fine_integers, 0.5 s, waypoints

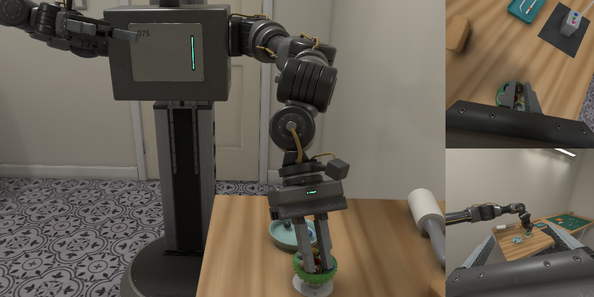R 442 -46 360, 50 86 -7, 85 -47 25, 110. L 803 360 64, 51 18 -84, 34 -94 0, 18. Camera 1322 260 474, -92 -8 -39, -8 100 -2
44177,-4586,36026,-15749,-11993,-17023,11000,80333,35998,6371,-28823,-4997,-8419,1827

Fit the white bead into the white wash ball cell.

44160,-4553,36029,-15736,-11992,-17025,11000,79779,35171,8184,-28027,-6404,-8766,2343
